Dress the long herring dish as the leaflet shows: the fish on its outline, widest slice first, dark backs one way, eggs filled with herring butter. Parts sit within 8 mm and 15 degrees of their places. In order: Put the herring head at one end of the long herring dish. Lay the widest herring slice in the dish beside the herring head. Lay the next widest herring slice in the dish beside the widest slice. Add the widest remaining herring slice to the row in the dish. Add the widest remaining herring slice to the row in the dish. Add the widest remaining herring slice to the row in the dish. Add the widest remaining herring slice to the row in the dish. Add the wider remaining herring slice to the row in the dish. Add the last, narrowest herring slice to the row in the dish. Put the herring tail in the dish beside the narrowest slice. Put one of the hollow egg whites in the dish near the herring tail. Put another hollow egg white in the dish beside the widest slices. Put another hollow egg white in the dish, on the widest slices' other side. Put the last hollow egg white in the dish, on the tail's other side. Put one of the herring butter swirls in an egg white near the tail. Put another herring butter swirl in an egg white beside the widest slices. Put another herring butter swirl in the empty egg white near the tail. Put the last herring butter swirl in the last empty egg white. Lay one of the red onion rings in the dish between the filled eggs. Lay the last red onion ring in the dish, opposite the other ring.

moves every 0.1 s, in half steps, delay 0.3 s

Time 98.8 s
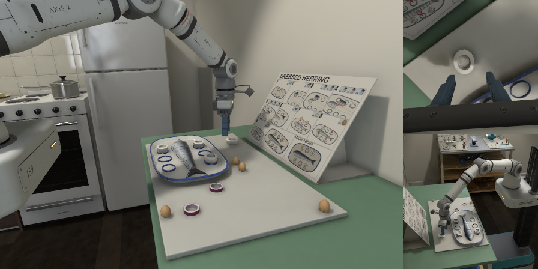C516 R521570471499600499477499403053e463464415

hold
hold
hold
R500510500
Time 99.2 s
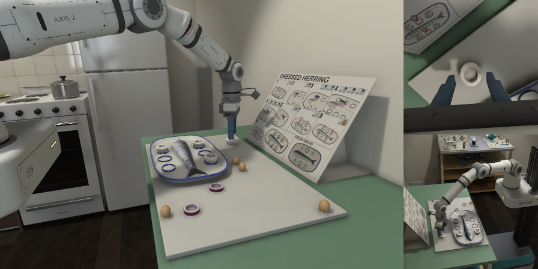C516 R524571472500600500475500403053e464468416

R500522500
R500528500
R500522500500500500484
R498516501
